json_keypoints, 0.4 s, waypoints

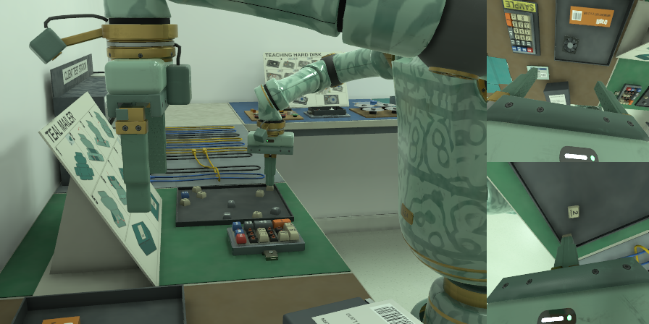R 389 -313 29, 1 0 -100, 99 -15 1, 0. L 575 385 257, 0 0 -100, 0 -100 0, 110. Base. Camera 495 866 408, -3 -96 -27, -100 3 0
{"right": {"points": [388.4, -313.0, 149.2, 379.6, -311.1, 29.1, 399.3, -314.1, 29.2]}, "left": {"points": [575.2, 384.7, 376.7, 575.2, 319.6, 256.8, 575.2, 449.6, 256.7]}, "base": [0.0, 0.0, 0.000]}

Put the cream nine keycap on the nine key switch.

{"right": {"points": [391.2, -312.5, 146.7, 382.5, -310.6, 26.6, 402.3, -313.6, 26.8]}, "left": {"points": [575.3, 384.8, 376.6, 575.2, 319.7, 256.7, 575.2, 449.7, 256.6]}}
